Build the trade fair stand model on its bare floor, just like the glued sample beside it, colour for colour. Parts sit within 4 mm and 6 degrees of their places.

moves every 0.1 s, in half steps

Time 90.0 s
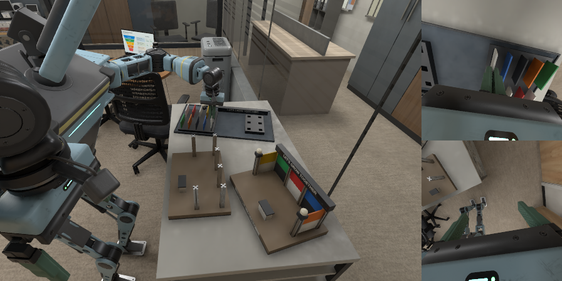C539 R455580287501600500492500400110e403561244 L504654480499600500401499517003e435593515

L497426435500520500500
L497432419500524500500
L497442412500526500500e542478469
L498450407499528502500
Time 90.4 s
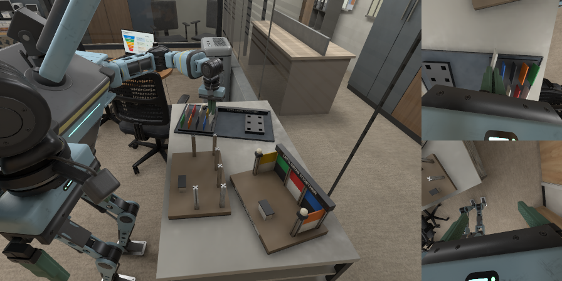C539 R455580287501600500492500400110e403561244 L504639464500600500406500533003e442589511

L499454406500530500500
L498460403500530500500
L496462402500530500500
L497466400500532500500e550480444
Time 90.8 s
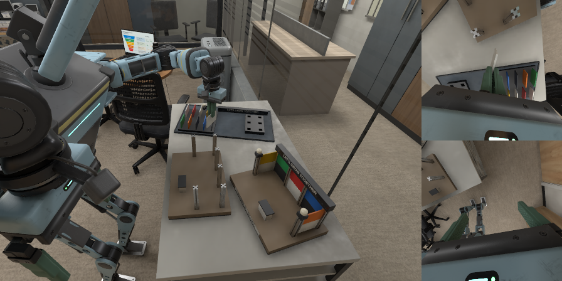C539 R455580287501600500492500400110e403561244 L503630443500600500416499554003e453586501

L497470400498532499500
L498474398498532499500
L498474398500532500500
L497478397500532500500
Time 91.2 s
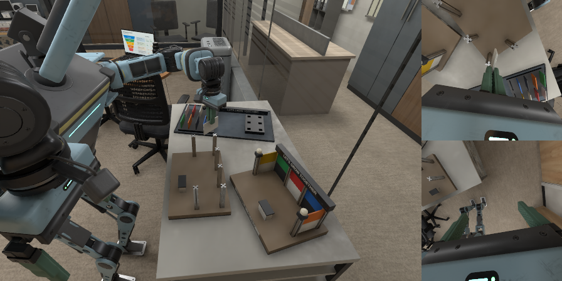C539 R455580287501600500491500400110e403561244 L503625424500600500429500570003e463583486

L498480396498532499500e538484422
L498484396498532499500e532484419
L499486397500532500500e528488414
L499490397498532499500e525486408
